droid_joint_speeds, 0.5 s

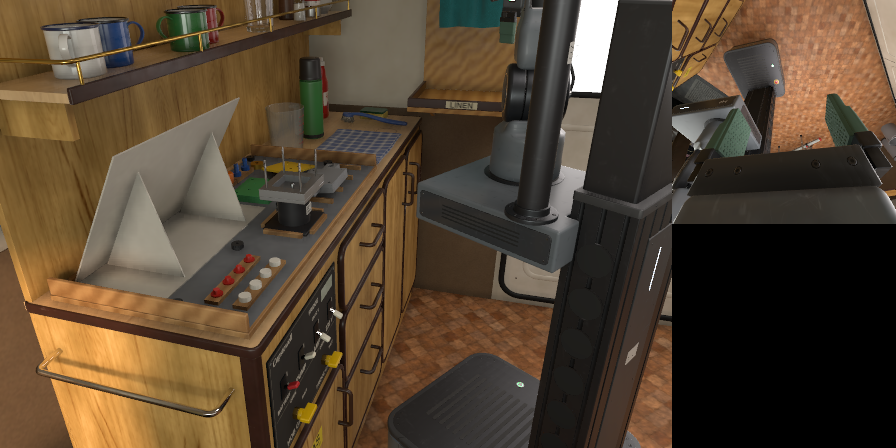R joints 52 4 103 0 74 -52, 300 -308 1162, 0 0 -100, 0 -100 0, 94. Torso joints 537. Base. Camera -499 976 1341, 69 -58 -44, -65 -76 -2

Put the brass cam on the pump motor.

[0.00, 0.00, 0.00, 0.00, 0.00, 0.00, 0.00, 0.000, 0.109, 0.014, 0.529]
